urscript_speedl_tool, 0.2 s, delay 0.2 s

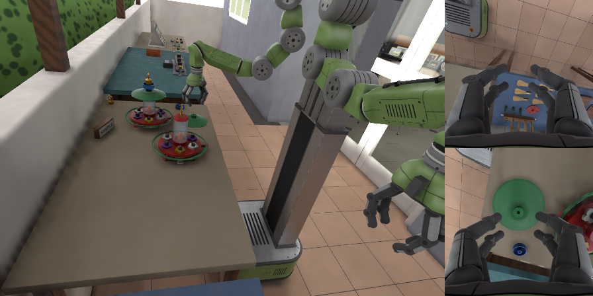R -78 500 1182, 1 100 0, -83 1 -56, 55, tips 18 -36 146, 18 36 146, -18 36 146, -18 -36 147. L 361 327 291, 0 100 0, 38 0 -92, 36, tips 18 26 147, 18 -26 147, -18 -26 147, -18 26 147. Base. Camera 611, 7 54 84, 99 -13 0

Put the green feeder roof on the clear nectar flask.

speedl(in_tool([0.000, -0.002, 0.027, 0.00, 0.00, 0.00]), a=5) # right
rq_move(142) # right
set_thumb([0.000, 0.000, 0.000]) # right
set_index([0.000, 0.000, 0.000]) # right
set_middle([0.000, 0.000, 0.000]) # right
set_ring([0.000, 0.000, 0.000]) # right
speedl(in_tool([0.000, 0.000, 0.000, 0.00, 0.00, 0.00]), a=5) # left
rq_move(182) # left
set_thumb([0.000, 0.000, 0.000]) # left
set_index([0.000, 0.000, 0.000]) # left
set_middle([0.000, 0.000, 0.000]) # left
set_ring([0.000, 0.000, 0.000]) # left
set_base([0.000, 0.000, 0.00])
